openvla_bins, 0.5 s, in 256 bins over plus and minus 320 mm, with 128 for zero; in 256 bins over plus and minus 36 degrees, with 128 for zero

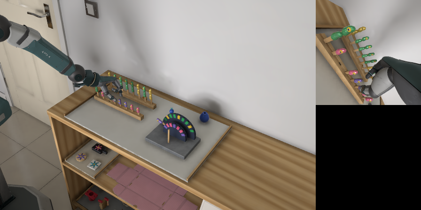R -186 -39 1640, 47 79 39, 60 -61 51, 12, tips 15 27 124, 15 66 125, 7 43 74. Base. Camera 1075, 0 -79 -62

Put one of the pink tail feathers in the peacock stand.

100 116 148 132 102 150 35 128 128 128 128 128 128 128 128 128 128 128 128
